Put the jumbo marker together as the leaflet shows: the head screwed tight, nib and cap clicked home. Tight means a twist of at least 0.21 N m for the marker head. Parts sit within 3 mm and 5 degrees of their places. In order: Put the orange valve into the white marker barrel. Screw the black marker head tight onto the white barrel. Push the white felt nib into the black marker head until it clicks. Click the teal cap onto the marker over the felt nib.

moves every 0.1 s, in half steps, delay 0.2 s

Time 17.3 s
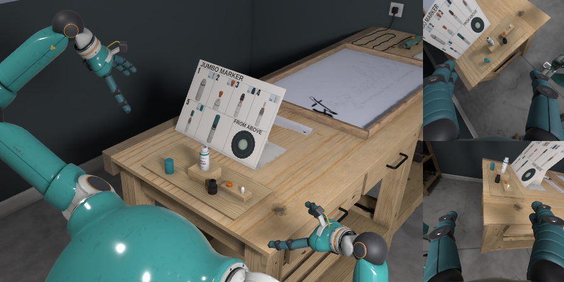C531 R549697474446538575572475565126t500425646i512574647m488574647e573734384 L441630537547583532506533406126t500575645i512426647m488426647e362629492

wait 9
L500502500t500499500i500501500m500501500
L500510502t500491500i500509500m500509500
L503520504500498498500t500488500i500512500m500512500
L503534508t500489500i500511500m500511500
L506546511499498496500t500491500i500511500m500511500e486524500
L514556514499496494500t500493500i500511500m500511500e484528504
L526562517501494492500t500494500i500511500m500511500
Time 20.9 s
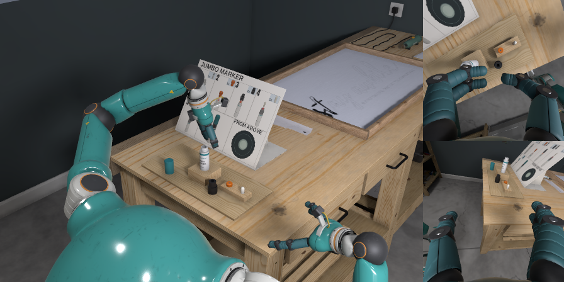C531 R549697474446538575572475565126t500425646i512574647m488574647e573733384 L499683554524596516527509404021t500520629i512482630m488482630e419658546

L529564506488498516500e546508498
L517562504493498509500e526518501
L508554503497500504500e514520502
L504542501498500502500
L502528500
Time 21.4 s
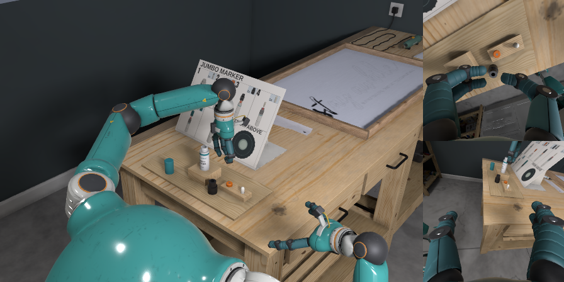C531 R549697474446538575572475565126t500425646i512574647m488574647e573734384 L509701555501600501530500405022t500520630i512481631m488481631e435660546

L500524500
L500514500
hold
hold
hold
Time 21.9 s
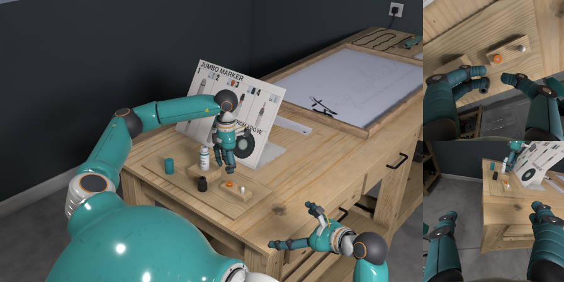C531 R549697474446538575572475565126t500425646i512574647m488574647e573734384 L510709556500600500530500405022t500520630i512481631m488481631e436663546

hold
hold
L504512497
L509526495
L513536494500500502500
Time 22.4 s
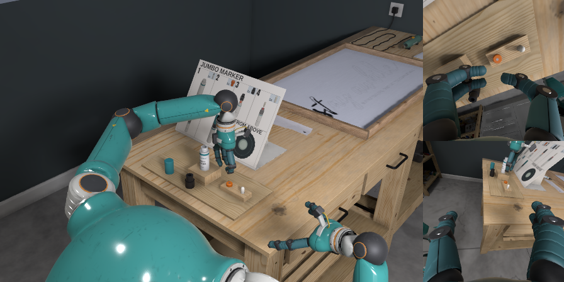C531 R549697474446538575572475565126t500425646i512574647m488574647e573734384 L510709556500600500530500405022t500520630i512481631m488481631e435663546

L513540494
L509540495
L505538495
L502532498
L500526500
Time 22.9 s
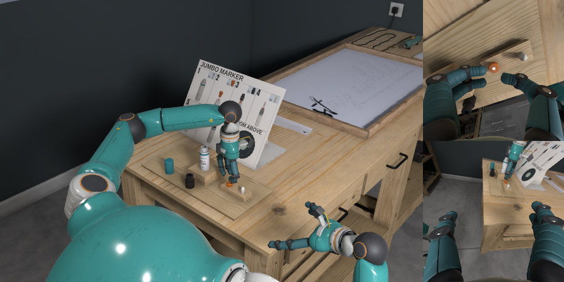C531 R549697474446538575572475565126t500425646i512574647m488574647e573734384 L513718554499600500530500405022t500520630i512481631m488481631e438668546

L500520500
L500518500
L500512500
hold
hold
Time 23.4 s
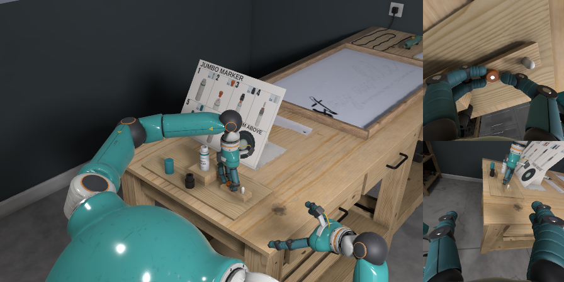C531 R549697474446538575572475565126t500425646i512574647m488574647e573734384 L513725554500600500530500405022t500520630i512481631m488481631e438671546

L500504500
L500502500t500495500i500504500m500504500
Lt500494500i500505500m500505500
hold
Lt500496500i500505500m500505500
Lt500501500i500501500m500500501
Lt500499498i500502499m500501499
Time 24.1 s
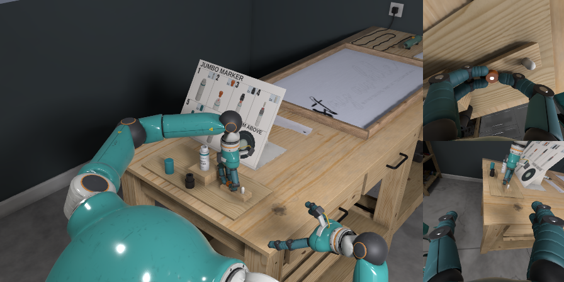C531 R549697474446538575572475565126t500425646i512574647m488574647e573734384 L513725554500600500530500405014t500516630i512484630m488485630e438671546

Lm500502499
Lt500497498i500503499
hold
hold
L500492500m500502499
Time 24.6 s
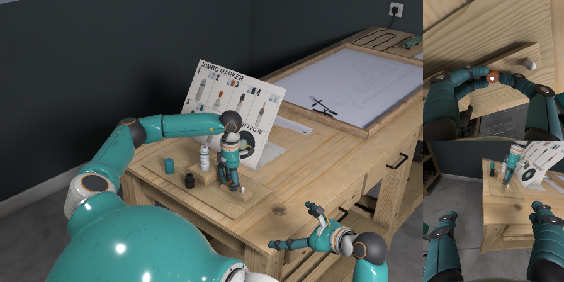C531 R549697474446538575572475565126t500425646i512574647m488574647e573734384 L513725554500600500530500405014t500516629i512485630m488485630e438671546

L500482500
L500476500
L498474500
L495464505
L489448511t500498500
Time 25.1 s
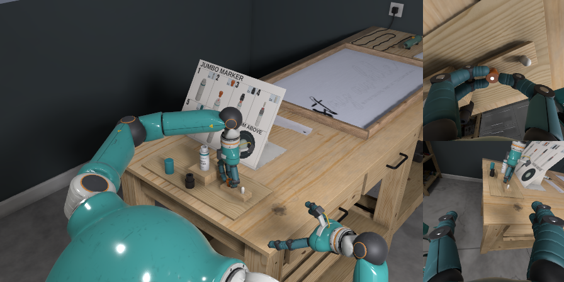C531 R549697474446538575572475565126t500425646i512574647m488574647e573734384 L513722554500600500530500405013t500516629i512485631m488486630e438670546

L477434523502500500500
L462424535502500502500
L449420545502500502500
L446424549502502502500
L446436549502502502500e465456495
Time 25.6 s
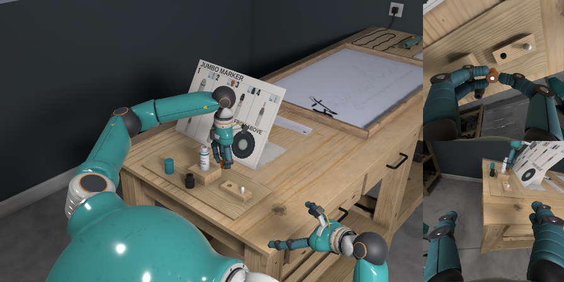C531 R549697474446538575572475565126t500425646i512574647m488574647e573734384 L507705560499600501531502405013t500516629i512485631m488486630e435662546

L451448545502500502500e467456492
L462464535
L475484523502500502500
L486504514
L495518507
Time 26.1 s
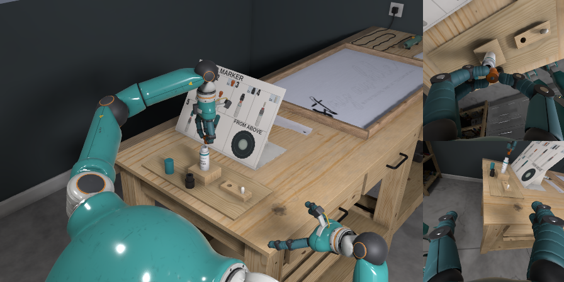C531 R549697474446538575572475565126t500425646i512574647m488574647e573734384 L494691572498600503530503405013t500516629i512485631m488486630e427652545

L498516502
Lt500497499
hold
hold
L502506500502500498500
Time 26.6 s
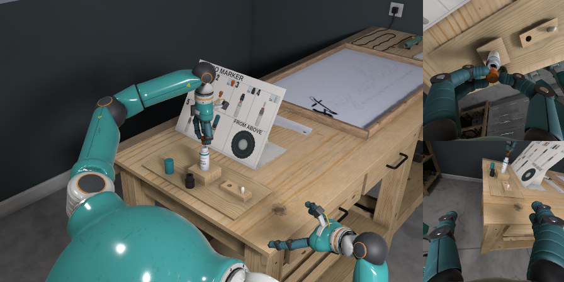C531 R549697474446538575572475565126t500425646i512574647m488574647e573734384 L493693573498600504530504405013t500516629i512485631m488486630e425653545

L502510502501500496500
L500514502
L500516500
L500518500
L500518500
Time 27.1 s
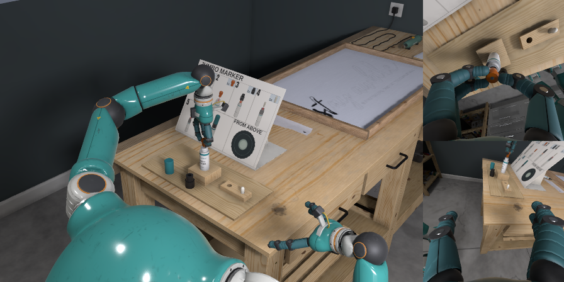C531 R549697474446538575572475565126t500425646i512574647m488574647e573734384 L493695573500600504530504405013t500516629i512485631m488485630e424654545

L500518500
L500516500
L500510500
hold
hold
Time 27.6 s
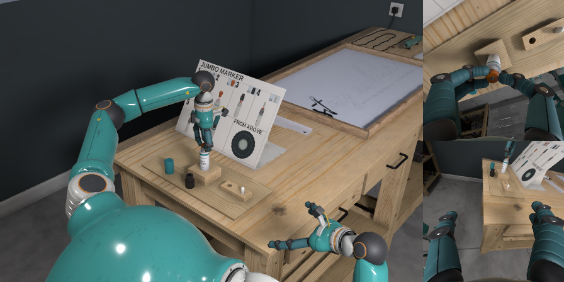C531 R549697474446538575572475565126t500425646i512574647m488574647e573734384 L493700573500600504530504405013t500516629i512485631m488485630e423656546

Lt500500502i500501501m500500502
Lt500511511i500488511m500488512
Lt500535518i500465518m500465518
Lt500551515i500453517m500453517
Lt500547506i500455507m500449512
Lt500526499m500470500
Lt500512497i500486498
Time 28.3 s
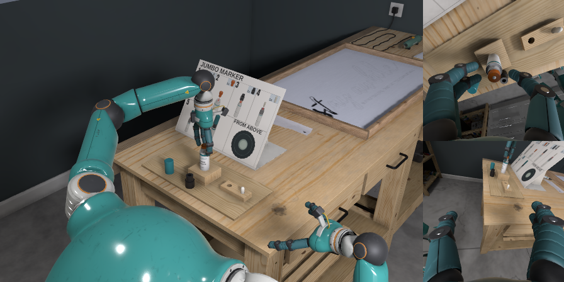C531 R549697473446538575572475565126t500425646i512574647m488574647e573734384 L493699573500600505530505405049t500535644i512466645m488471643e423656546

Lt500505498i500492498m500491498
hold
hold
hold
R496500517500504502500t500508500i500492500m500492500 L500484500500492500500t500489500i500508500m500508500
